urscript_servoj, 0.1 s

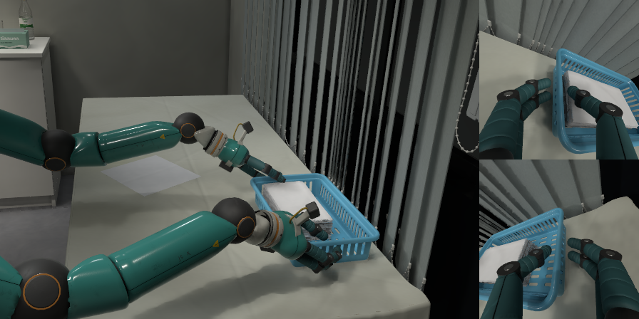R joints 88 25 -24 51 33 -36 125, 858 -83 804, 83 31 -45, 11 -90 -42, 24, tips 0 -20 145, 12 21 146, -12 21 146. L joints 81 29 -3 55 -143 44 -73, 856 217 804, 85 -25 -47, -4 -91 41, 25, tips 0 21 145, 12 -20 146, -12 -20 146. Torso joints 335. Camera 485 -872 1315, 23 90 -38, 97 -23 4
servoj([1.5419, 0.4415, -0.4144, 0.8866, 0.5733, -0.6351, 2.1792]) # right
rq_move(206) # right
set_thumb([0.000, -0.020, 0.145]) # right
set_index([0.012, 0.021, 0.146]) # right
set_middle([-0.012, 0.021, 0.146]) # right
servoj([1.4104, 0.5125, -0.0597, 0.9672, -2.5040, 0.7646, -1.2803]) # left
rq_move(205) # left
set_thumb([0.000, 0.021, 0.145]) # left
set_index([0.012, -0.020, 0.146]) # left
set_middle([-0.012, -0.020, 0.146]) # left
set_torso([0.335])

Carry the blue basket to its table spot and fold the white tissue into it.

servoj([1.5441, 0.4364, -0.4142, 0.8834, 0.5676, -0.6344, 2.1828]) # right
rq_move(222) # right
set_thumb([0.000, -0.015, 0.145]) # right
set_index([0.012, 0.017, 0.146]) # right
set_middle([-0.012, 0.017, 0.146]) # right
servoj([1.4098, 0.5086, -0.0621, 0.9721, -2.5116, 0.7658, -1.2721]) # left
rq_move(221) # left
set_thumb([0.000, 0.017, 0.145]) # left
set_index([0.012, -0.016, 0.146]) # left
set_middle([-0.012, -0.016, 0.146]) # left
